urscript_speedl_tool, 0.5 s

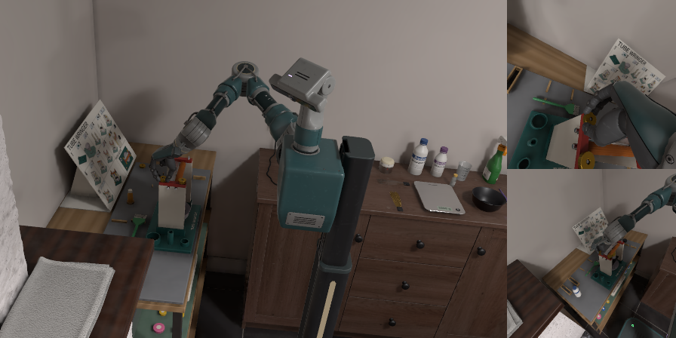R -205 935 1418, 0 100 1, -95 0 32, 15, tips 14 32 123, 24 59 124, 6 66 125, -10 42 56, -22 42 51. Base. Camera 1194, 5 52 85, 99 -10 0

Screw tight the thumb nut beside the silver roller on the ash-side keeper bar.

speedl(in_tool([0.000, 0.000, 0.000, 0.00, 0.00, 0.00]), a=5)
rq_move(196)
set_thumb([-0.012, -0.058, 0.020])
set_index([0.006, 0.030, 0.008])
set_middle([0.002, 0.039, 0.013])
set_ring([0.000, 0.000, 0.000])
set_little([0.000, 0.000, 0.000])
set_base([0.000, 0.000, 0.000])
